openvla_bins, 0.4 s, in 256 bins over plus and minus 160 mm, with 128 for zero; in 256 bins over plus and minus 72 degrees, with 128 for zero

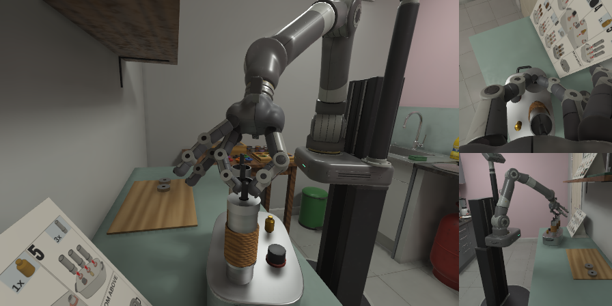R 26 53 369, -18 91 -37, -97 -11 21, 7, tips 0 -18 174, 30 108 169, 0 12 175, -30 107 170. Base. Camera 419, 4 -97 -24

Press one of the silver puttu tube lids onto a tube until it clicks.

128 135 128 128 128 128 16 128 126 129 128 130 127 128 131 129 128 130 127 128 128 128
